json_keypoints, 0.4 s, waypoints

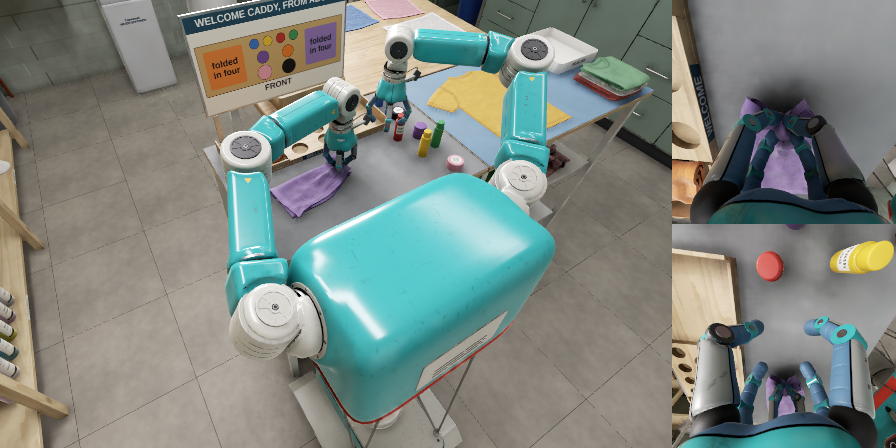R 474 -280 113, 0 1 -100, -78 62 0, 61, tips 0 -37 123, 37 0 123, 0 37 123, -37 0 123. L 451 -114 45, 3 -5 -100, -62 -78 2, 6, tips 0 7 123, 11 0 124, 0 -13 121, -14 0 122. Base. Camera -200 326 747, 52 -35 -78, -53 -85 2
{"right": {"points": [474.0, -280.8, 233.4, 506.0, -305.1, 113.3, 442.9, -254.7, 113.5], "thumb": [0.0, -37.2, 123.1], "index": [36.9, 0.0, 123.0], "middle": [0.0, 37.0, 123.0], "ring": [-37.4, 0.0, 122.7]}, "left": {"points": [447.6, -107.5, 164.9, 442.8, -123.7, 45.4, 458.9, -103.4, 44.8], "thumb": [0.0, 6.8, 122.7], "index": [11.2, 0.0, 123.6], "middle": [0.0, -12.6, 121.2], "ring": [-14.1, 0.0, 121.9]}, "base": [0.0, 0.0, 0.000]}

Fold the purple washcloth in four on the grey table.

{"right": {"points": [474.0, -280.8, 233.2, 505.8, -305.0, 113.2, 443.0, -254.7, 113.3], "thumb": [0.0, -37.4, 123.1], "index": [37.3, 0.0, 123.0], "middle": [0.0, 37.5, 123.0], "ring": [-37.2, 0.0, 122.7]}, "left": {"points": [443.6, -79.0, 173.2, 443.0, -108.4, 56.4, 455.4, -92.8, 54.2], "thumb": [0.0, -24.2, 94.4], "index": [-31.4, 0.0, 78.2], "middle": [0.0, 25.9, 83.8], "ring": [25.6, 0.0, 83.8]}}
